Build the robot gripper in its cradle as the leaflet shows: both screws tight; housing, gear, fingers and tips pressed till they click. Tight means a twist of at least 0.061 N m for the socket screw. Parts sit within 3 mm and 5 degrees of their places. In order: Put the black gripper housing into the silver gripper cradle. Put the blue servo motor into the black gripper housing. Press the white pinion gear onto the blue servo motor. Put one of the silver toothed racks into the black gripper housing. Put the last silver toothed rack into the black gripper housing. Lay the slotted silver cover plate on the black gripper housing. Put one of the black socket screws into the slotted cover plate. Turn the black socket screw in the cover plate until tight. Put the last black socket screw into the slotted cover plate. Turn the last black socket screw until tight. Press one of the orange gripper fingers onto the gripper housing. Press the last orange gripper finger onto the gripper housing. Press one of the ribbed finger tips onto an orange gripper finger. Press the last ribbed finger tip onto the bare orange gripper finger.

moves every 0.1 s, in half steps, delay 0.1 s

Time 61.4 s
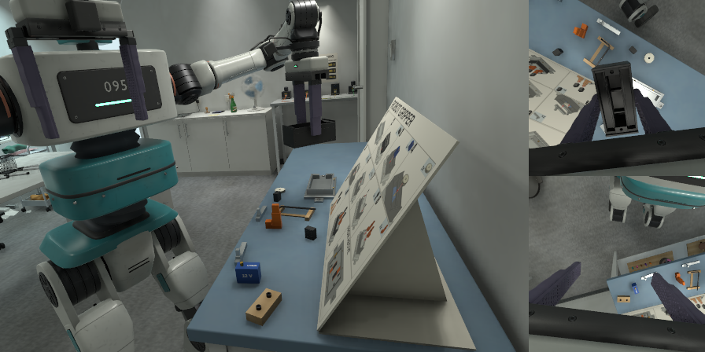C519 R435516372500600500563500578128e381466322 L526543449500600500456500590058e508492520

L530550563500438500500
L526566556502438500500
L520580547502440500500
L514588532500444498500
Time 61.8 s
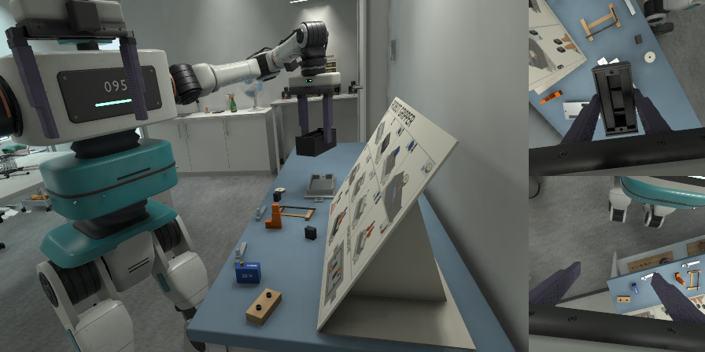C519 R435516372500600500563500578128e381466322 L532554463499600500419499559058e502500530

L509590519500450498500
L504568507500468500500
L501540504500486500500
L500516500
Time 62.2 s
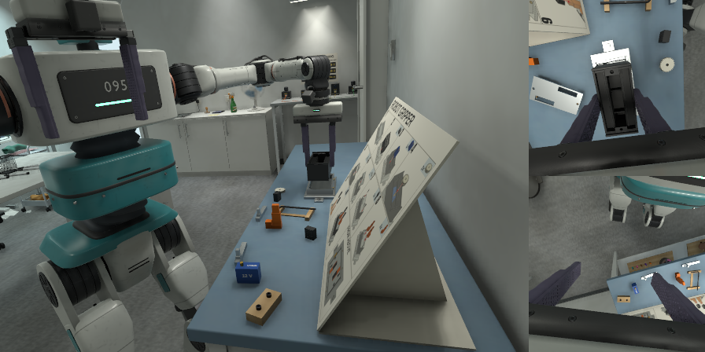C519 R435516372500600500563500578128e381466322 L534572468499600500404499526058e499504534

hold
L500498500500500500500
L500498500
hold
L502502500
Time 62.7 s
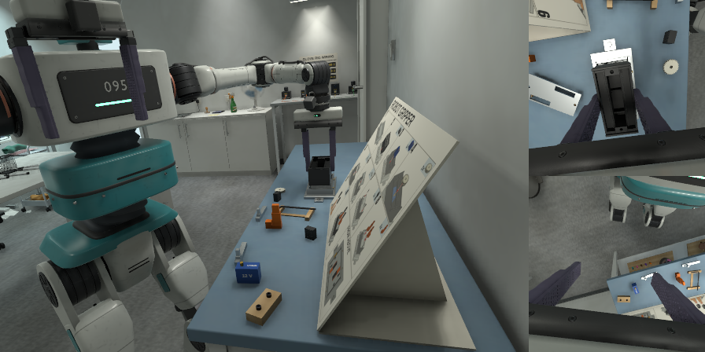C519 R435516372500600500563500578128e381466322 L534575468500600500403500524058e498504534

L502506500
L502508500
L500506500
L500506500
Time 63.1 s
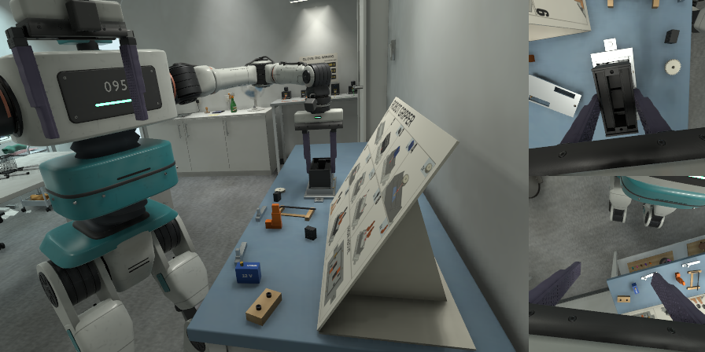C519 R435516372500600500563500578128e381466322 L535576468500600500403500524058e499504534

L500506498
L500506500
L500504500
L500504500
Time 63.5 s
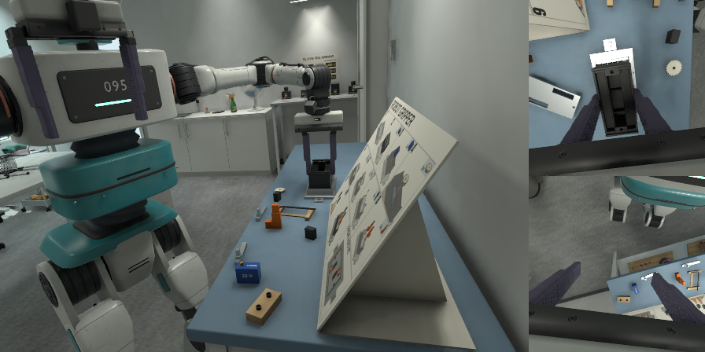C519 R435516372500600500563500578128e381466322 L534578468500600500403500524058e499504534

hold
hold
hold
L500508500
L500516500
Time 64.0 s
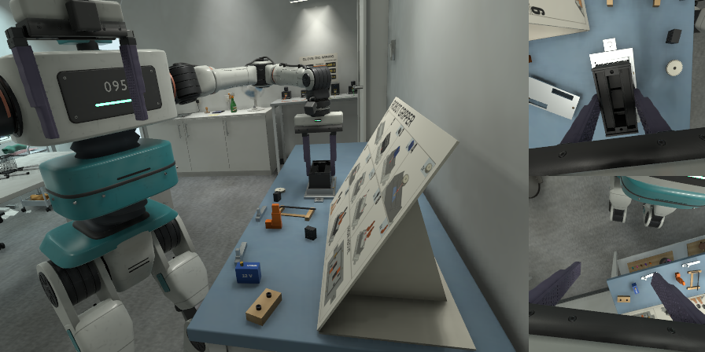C519 R435516372500600500563500578128e381466322 L534578468500600500403500524058e499505534

L500520500
L500520500
L500524500
L500532500
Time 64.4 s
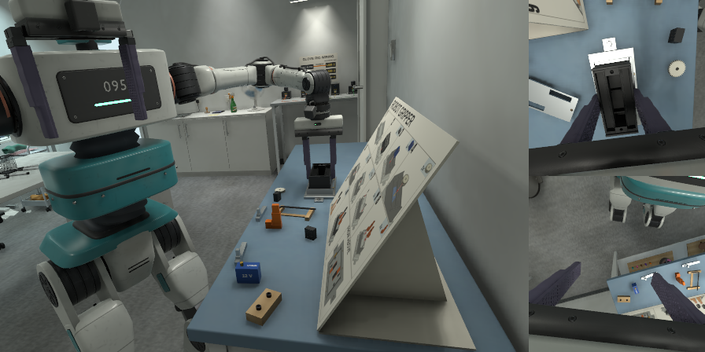C519 R435516372500600500563500578128e381465322 L534580468500600500403500524058e499505534

L502532500
L502532501
hold
hold
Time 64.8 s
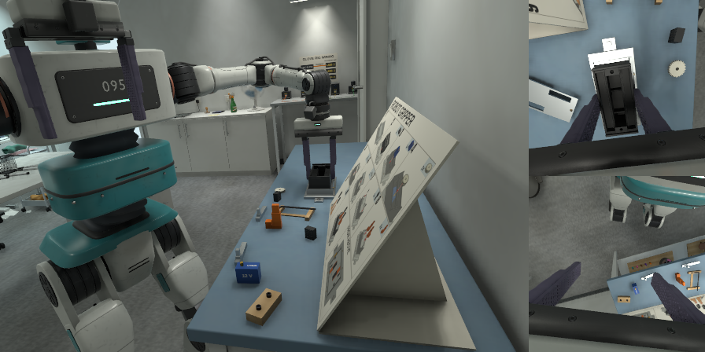C519 R434516372501600500563500578128e381466322 L534581468500600500403500524058e499505533

L502518500
L502504500
L502498500
L502494500
hold
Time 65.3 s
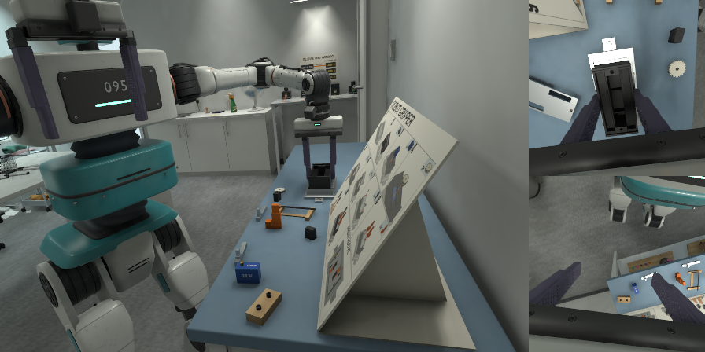C519 R435516372500600500563500578128e381466322 L534581468500600500403500524058e499505534

hold
L502494500500500500512
hold
hold
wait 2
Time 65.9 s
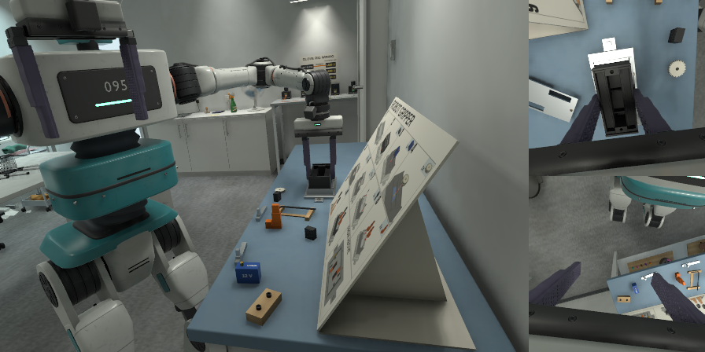C519 R435516372500600500563500578128e381465322 L535580468501600500403501524070e499505534

hold
hold
hold
L500488500
L497472497500502500500
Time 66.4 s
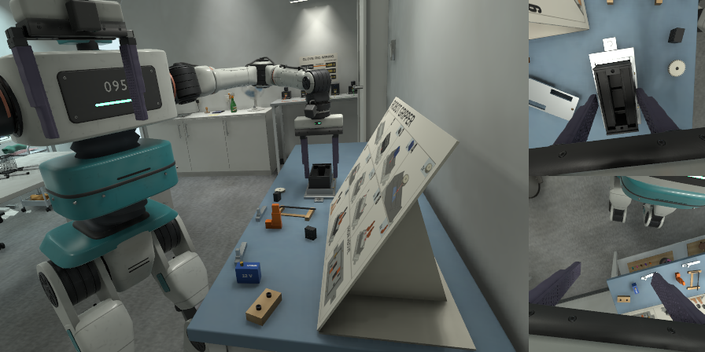C519 R435516372500600500563500578128e381466322 L535580468500600500403500524070e499505534

L489454482500514500500
Re500500500 L481446463500528500500e516480482
L468458436500544500500
L459474417500558500500
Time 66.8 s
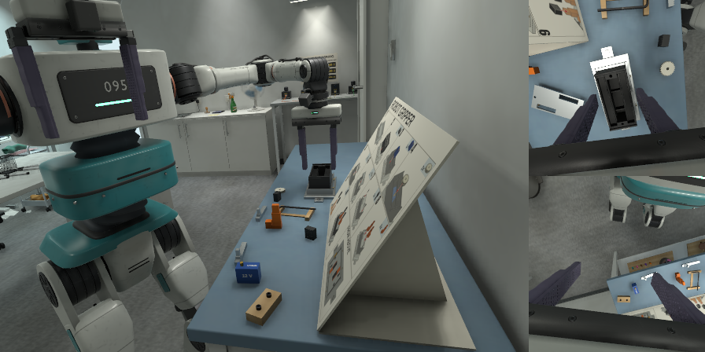C519 R435516372500600500563500578128e381466322 L532569462501600500408501539070e502501530

L457490414500566502500
L457494416500568502500
L460496421500568500500
L461498425498568500500e530476435
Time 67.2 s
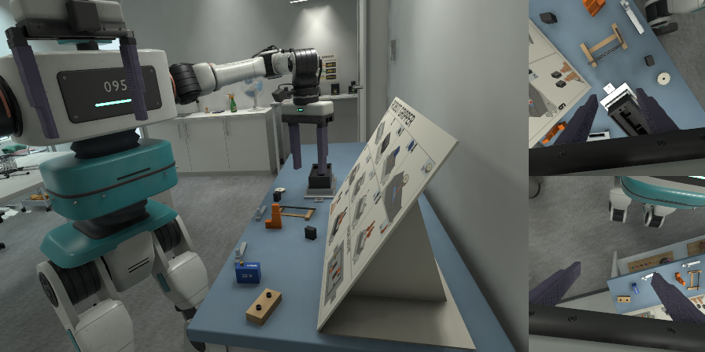C519 R435516372500600500563500578128e381466322 L523567446500600501433500574070e509497519

L464500428498568500500
L467500430498566500500
L465500430500566502500
L465500432500566500500
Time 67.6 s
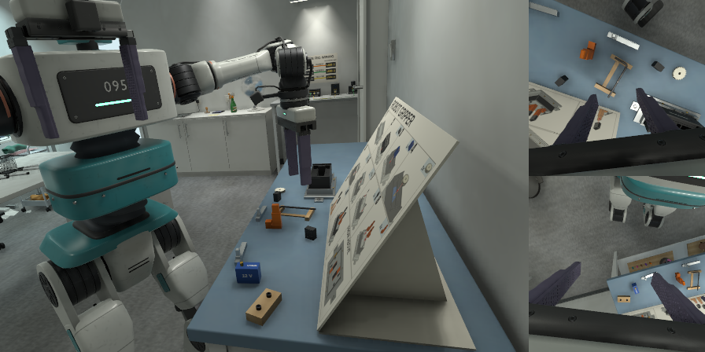C519 R435516372500600500563500578128e381465322 L514567430500600500479500598070e515493504

L467500432498568500500e513488433
L467500432498568500500
L468500434500566500500
L465500432500566500500
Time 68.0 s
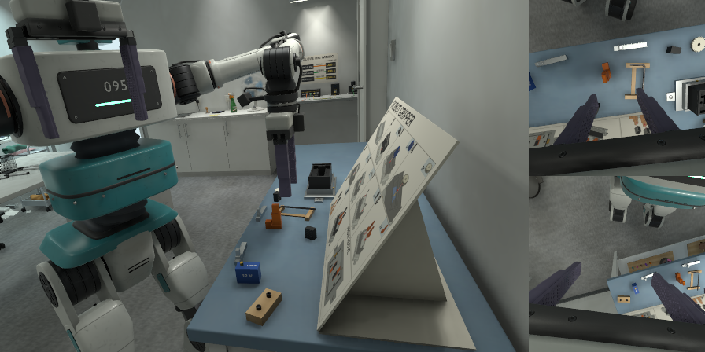C519 R435516372500600500563500578128e382466322 L507567415500600500531500595070e518490488

L465500430498568500500
L465500430498568500500e495496427
L464502428498568500500
L464502426498568500500
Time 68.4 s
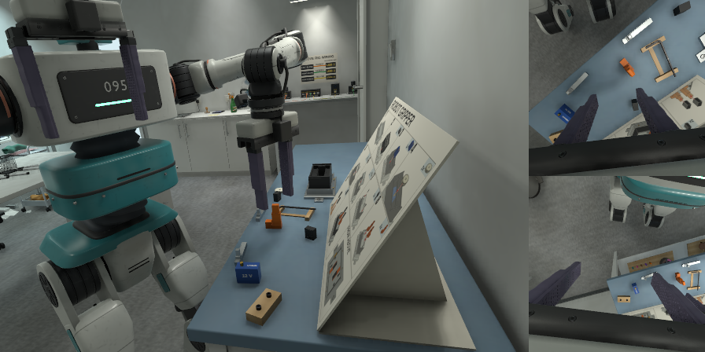C519 R435516372500600500563500578128e382466322 L498567398500600501578500562070e517490467

L461504423500566500500
L459508417500566500500
L457514414498566500500e468510411
L457520414498562499500
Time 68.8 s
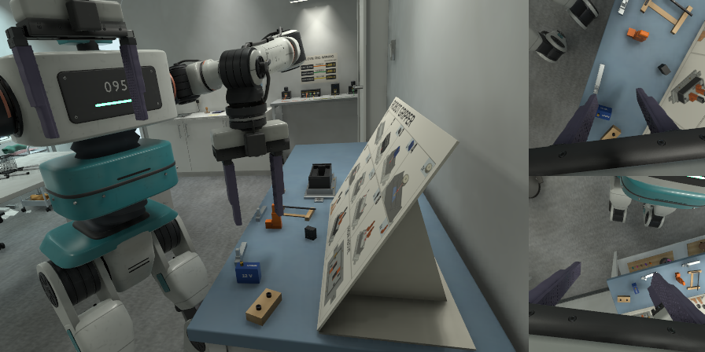C519 R435516372500600500563500578128e382465322 L488568380500600501599500515070e511493448

L468526436498548499500
L480530462498530500500
L494520483498514500500
hold
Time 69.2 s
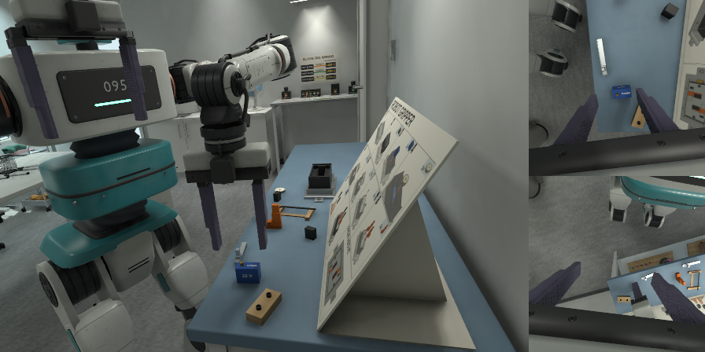C519 R435516372500600500563500578128e381465322 L482573368500600501599500485070e507496438

hold
hold
L502514500498500500460
L502526500500500500460
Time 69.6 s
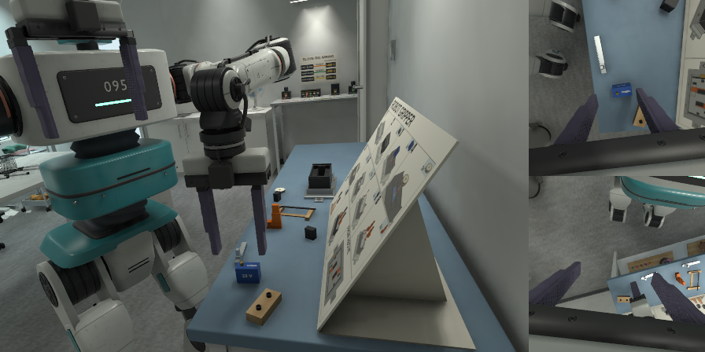C519 R435516372500600500563500578128e381466322 L482574368500600500599500483070e507497438

L500526500500500500460
L500516498500500500463
L500510500
L500508500
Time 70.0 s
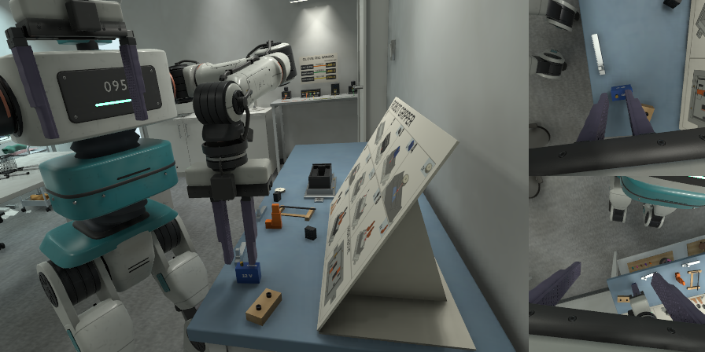C519 R435516372500600500563500578128e381466322 L482579368500600500599500483030e507500438

hold
hold
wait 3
L500500502500500500475
hold
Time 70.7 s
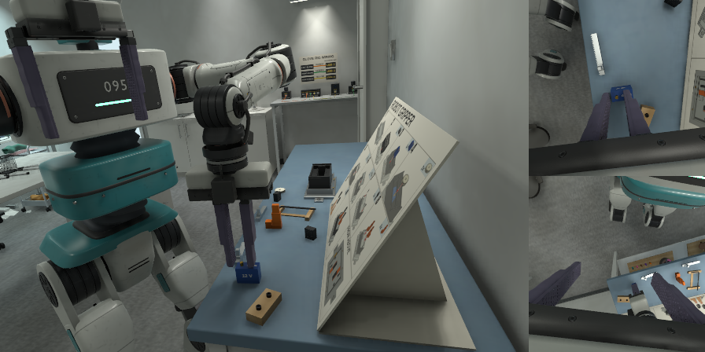C519 R435516372500600500563500578128e381466322 L482580368500600500599500483024e507500438

L500500500
hold
hold
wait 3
L500484502500498500500
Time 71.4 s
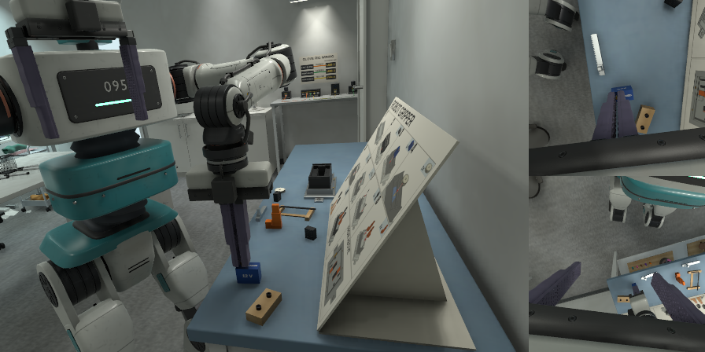C519 R435516372500600500563500578128e381466322 L482580368500600500599500483004e507500438

L503464505500494500500
L512440524500484500500e513464530
L523428546500476500500e520450551
L535436568500470500500e530462571
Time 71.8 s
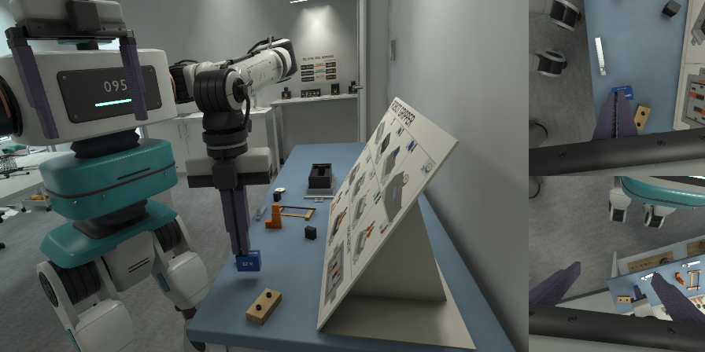C519 R435516372500600500563500578128e381465322 L483573370500600500599500489004e508496441

L541456583502466500500e531472585
L545472592502462501500
L545482594502460501500
L548490595502460500500
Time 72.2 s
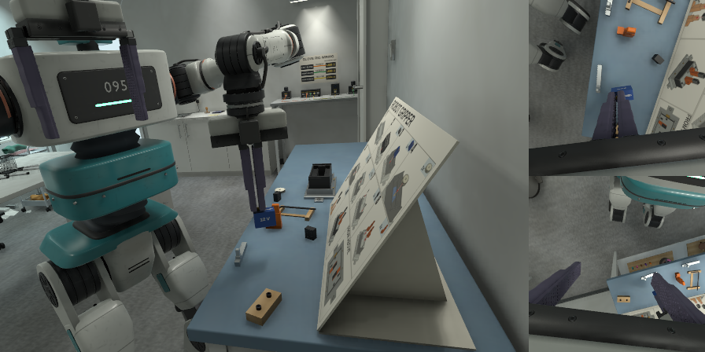C519 R435516372500600500563500578128e381466322 L492562387500600499599500515004e515489459

L550498595502458500500
L548500595502456501500e506504601
L548500595502456501500e498502601
L548500595500456500500e490506601
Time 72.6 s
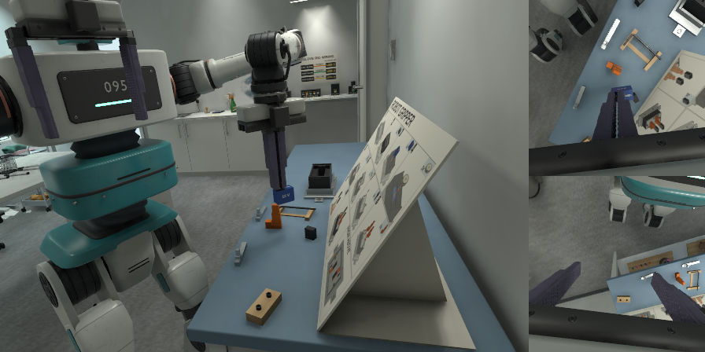C519 R435516372500600500563500578128e381465322 L504560410500600500587500549004e518490487

L548502595502456500500
L547500594502456500500
L547500594502458500500
L548500595502460500500
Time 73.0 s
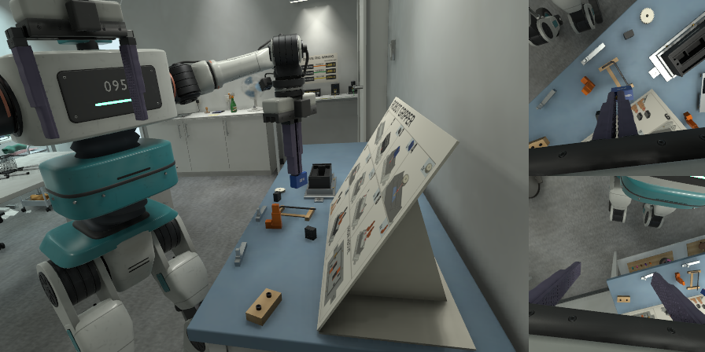C519 R435516372500600500563500578128e381466322 L514561429500600499569500573004e515492504

L548500595502460500500
L547500594502462500500
L547502594502466500500
L547504594502470500500
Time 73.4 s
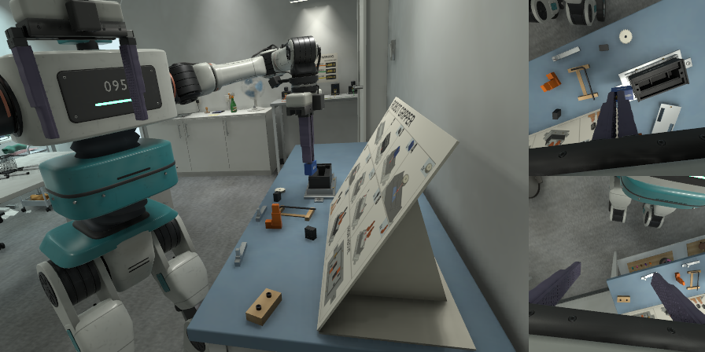C519 R435516372500600500563500578128e381466322 L525561449500600500544500590004e507498523

L544508588502474500500
L531516560500482500500
L515520527
L504514507502498500500
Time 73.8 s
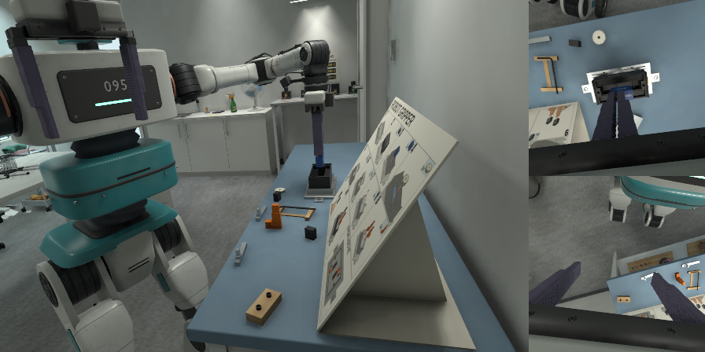C519 R435516372500600500563500578128e381465322 L534563468500600499525501597004e499503534

hold
hold
hold
L498506500
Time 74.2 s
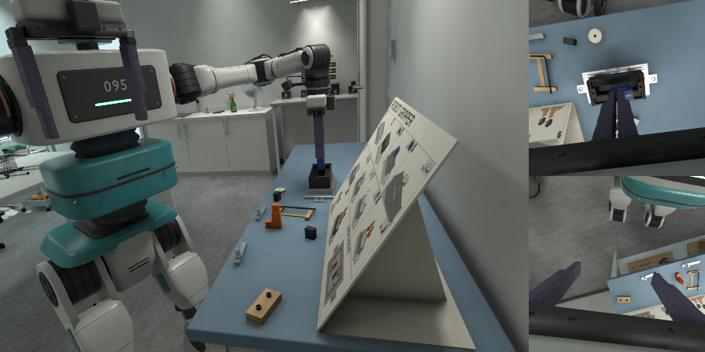C519 R435516372500600500563500578128e381465322 L534565468500600500524500597004e499503534

L498514500500500498500
L498518500
L498516500
L500512500
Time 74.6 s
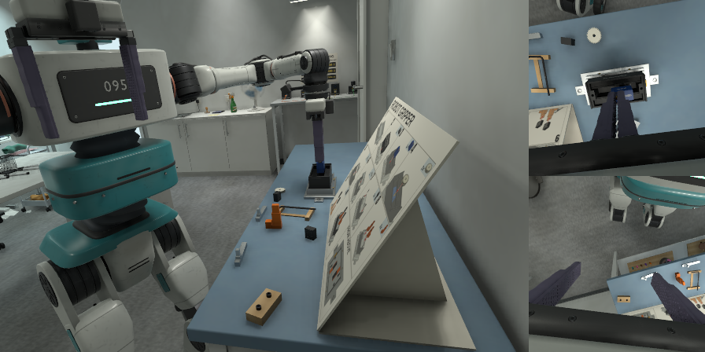C519 R435516372500600500563500578128e381465322 L534568468501600500524500597004e498504534

L500508500
L500506500
L500506500
L500504500
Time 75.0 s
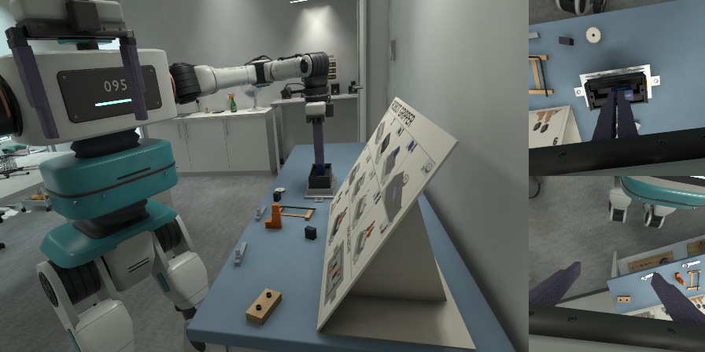C519 R435516372500600500563500578128e381465322 L534569468501600500524500597004e498504534

hold
L500500500
hold
L500502500
L500510500
L500520500
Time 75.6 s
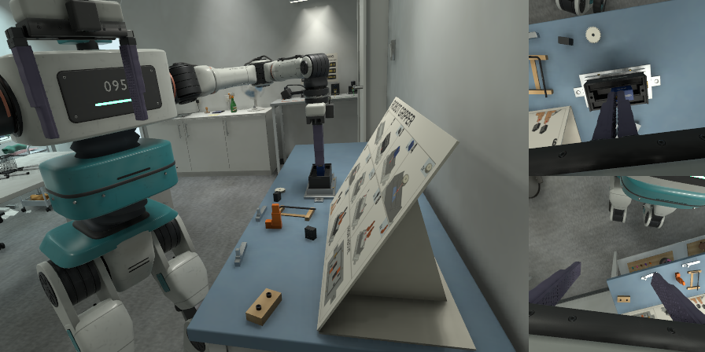C519 R435516372500600500563500578128e381465322 L534571468500600500524500597004e498504534

L500524500
L500522500
L500516500
L500510500
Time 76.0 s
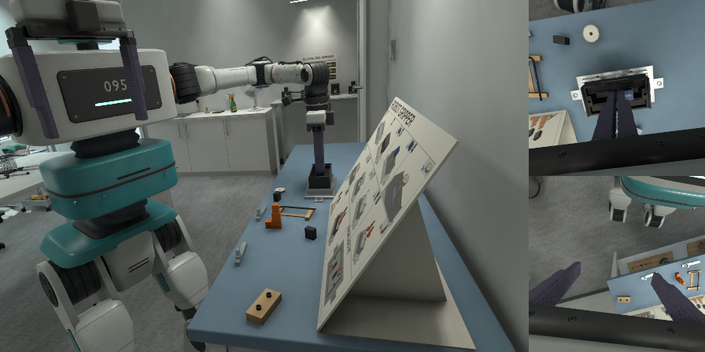C519 R435516372500600500563500578128e381465322 L534576468500600500524500597004e498505534

L500506500
L500504500
L500504500
hold
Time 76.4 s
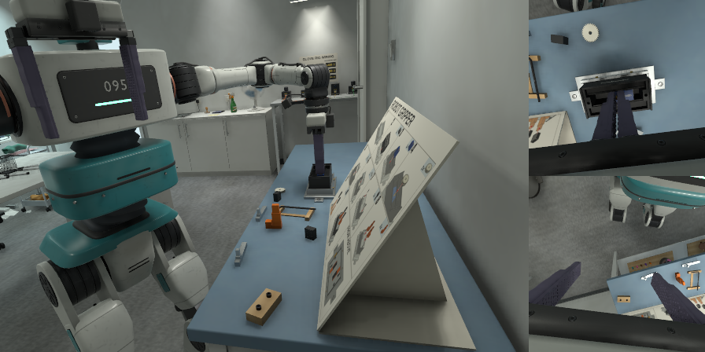C519 R435516372500600500563500578128e381465322 L534577468501600500524500597004e498505534

L500500500
hold
L500500500500498500540
hold
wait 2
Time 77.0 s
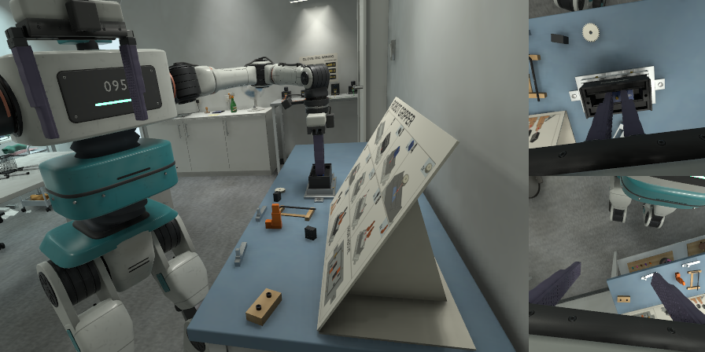C519 R435516372500600500563500578128e381465322 L534577468501600500523500597025e498505534

hold
hold
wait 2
L500490500
L496478501500502500500
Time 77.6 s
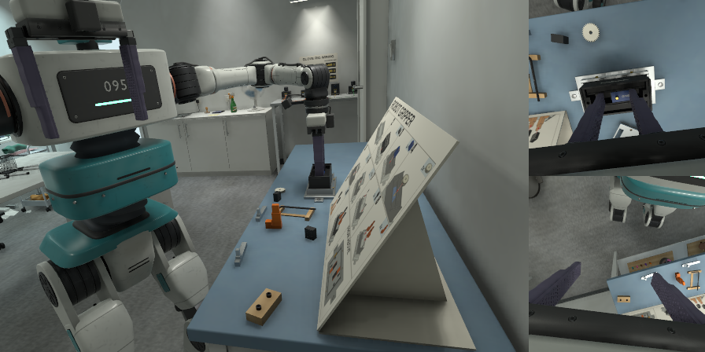C519 R435516372500600500563500578128e381465322 L534576468501600500523500597044e498505534

L484462500500506500500
L467454498500512500500
L440466498500520502500
L419482497500526502500
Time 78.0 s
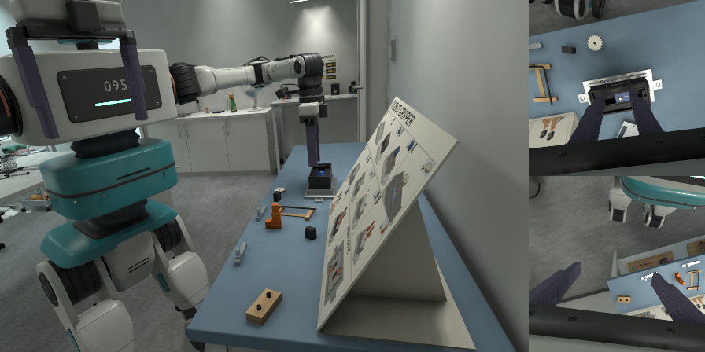C519 R435516372500600500563500578128e381465322 L529568468501600500530500595044e497504536

L411498497500528500500
L413516496500530500500
L425542497500530502500
L442560500500526502500e486512510
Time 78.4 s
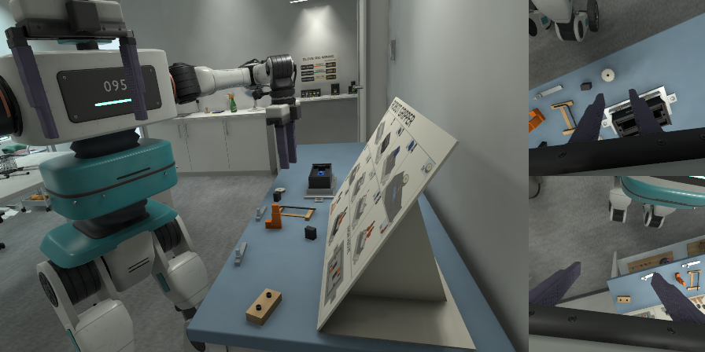C519 R435516372500600500563500578128e381465322 L510570468501600500550499586044e492506540

L467558500500518502500e491510506
L487544499499510502500e496504501
L496524499e498500500
L498508500500502500500e498500500
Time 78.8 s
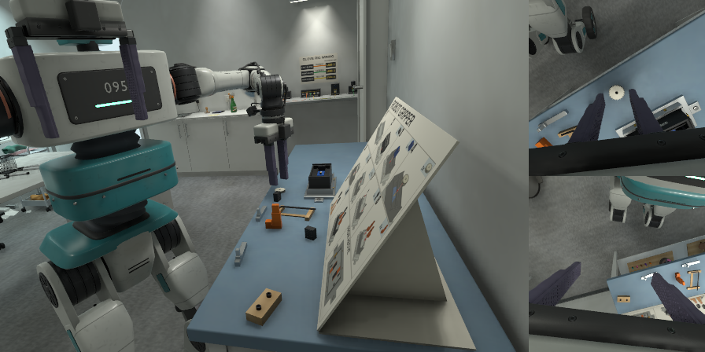C519 R435516372500600500563500578128e381466322 L503581468500600500560500580044e490508542

Le498500500
hold
hold
L502514500500504502500
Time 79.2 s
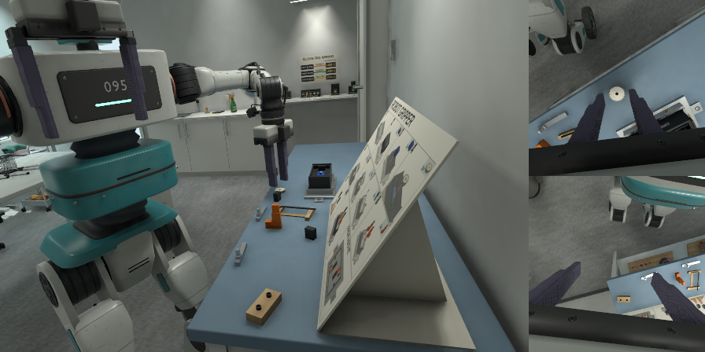C519 R435516372500600500563500578128e381466322 L503581468501600500561500579044e490508542

L502526500500508502500
L500526500500506500500
L500520500
L500512498
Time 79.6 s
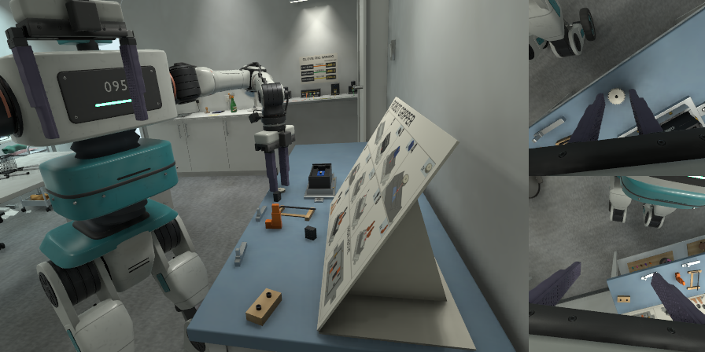C519 R435516372500600500563500578128e381466322 L504586468500600500564500577044e491507541

L502508500
hold
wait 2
L500500500500500500460
L500500500500500500460
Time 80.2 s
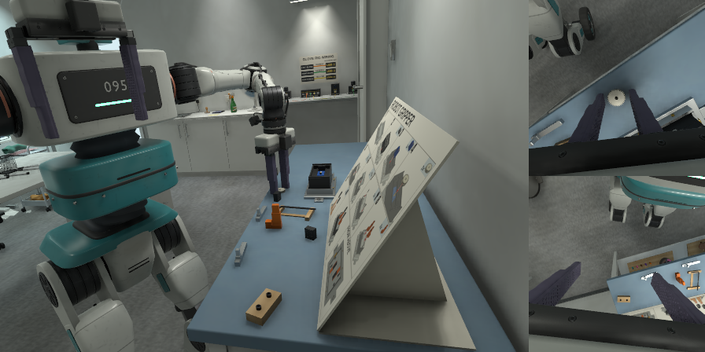C519 R435516372500600500563500578128e381466322 L504587468500600500564500577044e491507541

L500500500500500500460
hold
L500500500500500500471
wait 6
L500488500
